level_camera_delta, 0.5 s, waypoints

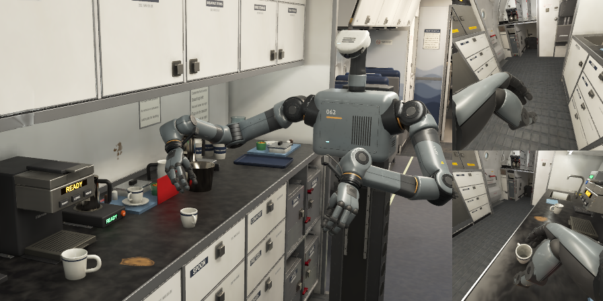R -125 533 1895, 48 86 -17, -35 1 -94, 71, tips 16 3 123, 28 90 125, 6 91 125, -13 40 67. L 287 550 1524, -50 86 -6, -11 1 99, 27, tips 17 -25 123, 25 -68 125, 6 -69 125, -13 -40 67. Base. Camera 664, 0 21 98, 100 0 0

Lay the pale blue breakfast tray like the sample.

R451535453496485493501t500500500i500500500m500500499r500500500 L500500500500500500500t500500500i500501500m500500500r500500500 B500500500
